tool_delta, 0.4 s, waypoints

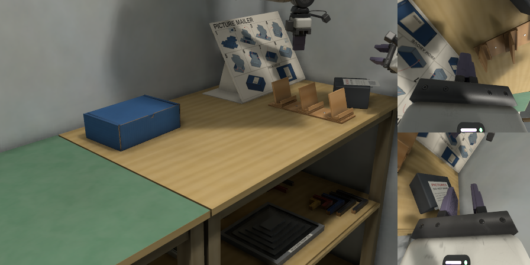R 563 306 1409, -52 11 84, 37 -86 35, 30. L 348 311 1591, 0 100 0, 9 0 -100, 0. Base. Camera 488, -1 37 93, 100 2 0

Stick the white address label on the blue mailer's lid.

R451498473500535455500 L500500500500500500500
